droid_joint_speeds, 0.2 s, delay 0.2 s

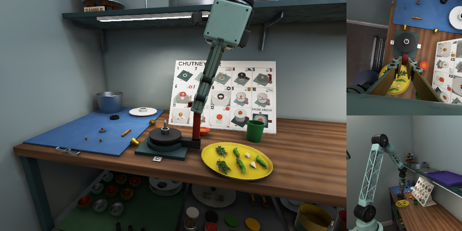R joints 29 20 121 24 31 -71, 634 -251 149, 24 11 -96, 39 -92 0, 17. Torso joints 31. Camera 416 180 266, 55 -78 -30, -81 -58 1

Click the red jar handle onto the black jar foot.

[0.00, 0.00, 0.00, 0.00, 0.00, 0.00, 0.95, 0.000]
